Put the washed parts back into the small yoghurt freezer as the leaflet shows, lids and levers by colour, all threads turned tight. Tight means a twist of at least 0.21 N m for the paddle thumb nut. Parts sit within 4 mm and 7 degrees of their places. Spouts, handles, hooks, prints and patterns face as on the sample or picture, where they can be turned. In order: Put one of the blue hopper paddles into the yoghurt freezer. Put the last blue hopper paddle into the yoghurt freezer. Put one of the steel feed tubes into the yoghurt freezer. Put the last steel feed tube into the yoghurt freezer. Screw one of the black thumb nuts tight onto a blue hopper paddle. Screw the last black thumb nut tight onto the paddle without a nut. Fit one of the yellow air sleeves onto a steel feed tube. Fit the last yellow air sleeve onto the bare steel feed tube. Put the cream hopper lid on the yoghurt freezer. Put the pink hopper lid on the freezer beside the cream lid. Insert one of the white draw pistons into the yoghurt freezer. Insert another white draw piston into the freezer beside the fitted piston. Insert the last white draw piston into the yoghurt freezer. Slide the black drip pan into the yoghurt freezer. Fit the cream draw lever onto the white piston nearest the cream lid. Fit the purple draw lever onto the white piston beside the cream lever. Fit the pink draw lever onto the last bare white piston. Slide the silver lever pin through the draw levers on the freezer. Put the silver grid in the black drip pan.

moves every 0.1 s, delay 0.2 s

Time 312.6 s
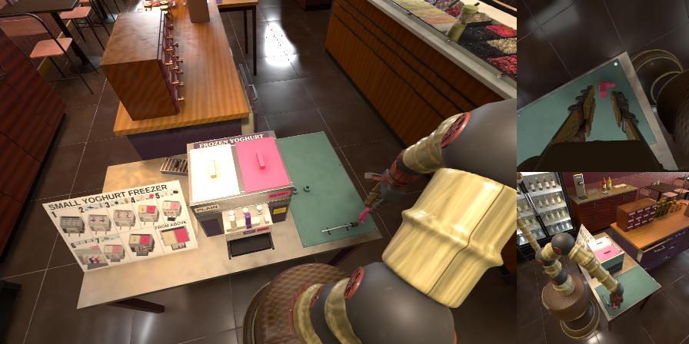C554 R609692351500600501477501403030e567546292

hold
R499507499
R499516499
R498521498
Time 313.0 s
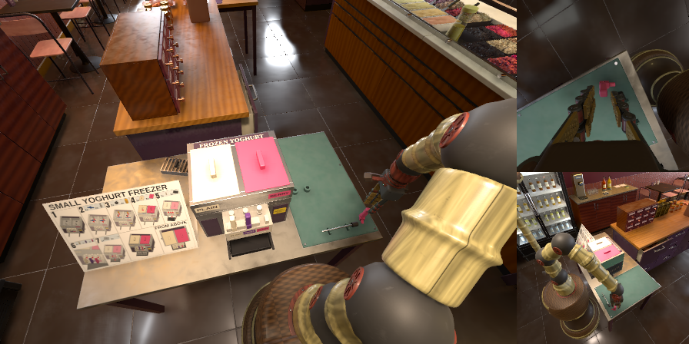C554 R608693351500600501477501403030e568546293

R499518499500500499500
R499510498
hold
R499498499
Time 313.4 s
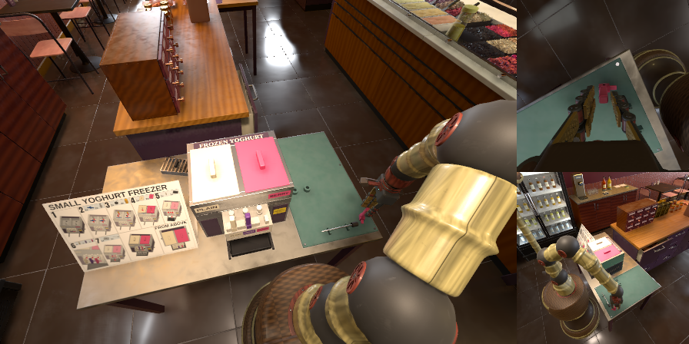C555 R608701351500600501477501403030e570550296

hold
hold
R500498499500500500470
hold
hold
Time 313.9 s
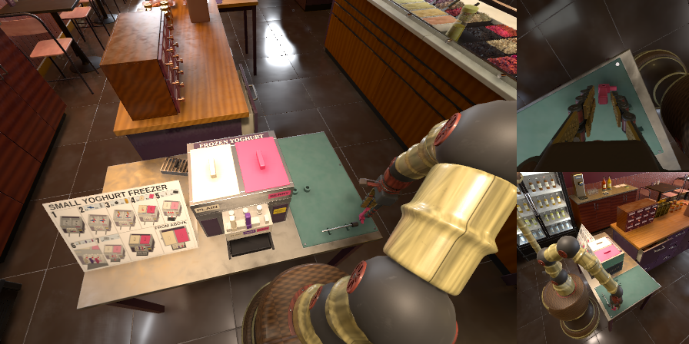C555 R608701351500600501477501403030e570550296

hold
hold
hold
hold
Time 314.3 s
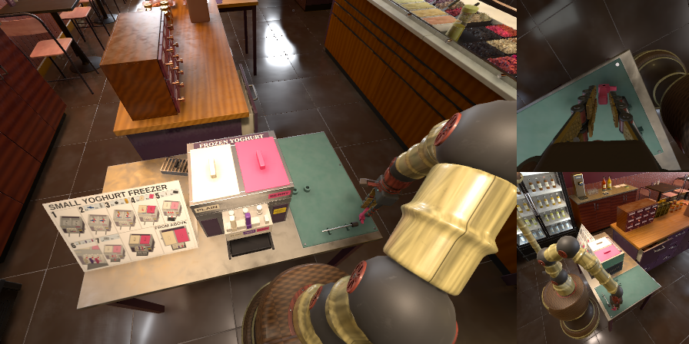C555 R608700351500600501477501403017e570550296

hold
hold
hold
hold
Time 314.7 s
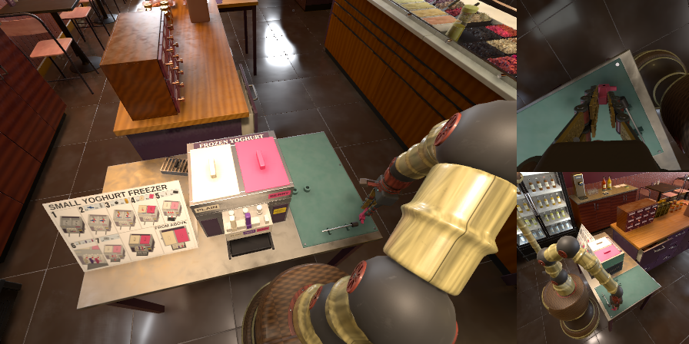C555 R608700351500600501477501403016e570550296

hold
R499489499500498500500
R498480499500495500500
R496476499500489500500
R492479496500484500500
